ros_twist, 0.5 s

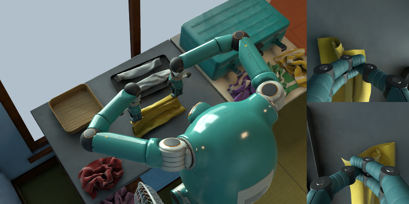R 418 -56 845, -3 0 -100, -100 1 3, 0, tips 0 -1 144, 12 -3 145, -12 -2 146. L 404 193 846, -2 1 -100, 100 5 -2, 0, tips 0 4 145, 12 2 144, -12 -6 147. Base. Camera -393 620 2466, 43 -29 -85, -53 -85 2

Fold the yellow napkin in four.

right_twist: {linear: {x: -0.003, y: 0.000, z: 0.009}, angular: {x: 0.00, y: 0.00, z: 0.00}}
right_gripper: {position: 0.000}
right_thumb: {thumb_x: 0.000, thumb_y: 0.000, thumb_z: 0.000}
right_index: {index_x: 0.000, index_y: 0.000, index_z: 0.000}
right_middle: {middle_x: 0.000, middle_y: 0.000, middle_z: 0.000}
left_twist: {linear: {x: 0.006, y: 0.000, z: 0.010}, angular: {x: 0.00, y: 0.00, z: -0.02}}
left_gripper: {position: 0.000}
left_thumb: {thumb_x: 0.000, thumb_y: 0.000, thumb_z: 0.000}
left_index: {index_x: 0.000, index_y: 0.000, index_z: 0.000}
left_middle: {middle_x: 0.000, middle_y: 0.000, middle_z: 0.000}
cmd_vel: {linear: {x: 0.000, y: 0.000}, angular: {z: 0.000}}
